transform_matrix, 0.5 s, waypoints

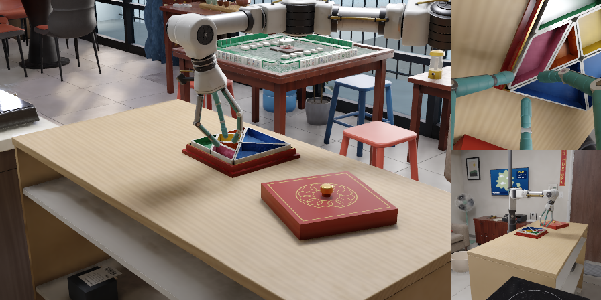R 264 -738 86, -20 17 -96, -69 67 26, 36, tips 0 -24 200, 21 12 199, -21 12 199. Base. Camera 1821 -317 652, -91 -24 -35, -26 97 -1
matrix: -0.695 -0.691 -0.199 0.264 -0.719 0.673 0.174 -0.738 0.014 0.264 -0.965 0.086; gripper: 0.036; thumb: 0.000 -0.024 0.200; index: 0.021 0.012 0.199; middle: -0.021 0.012 0.199
base: 0.000 0.000 0.000

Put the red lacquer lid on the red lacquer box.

matrix: -0.680 -0.729 -0.075 0.374 -0.733 0.677 0.060 -0.572 0.007 0.096 -0.995 0.098; middle: -0.021 0.013 0.199
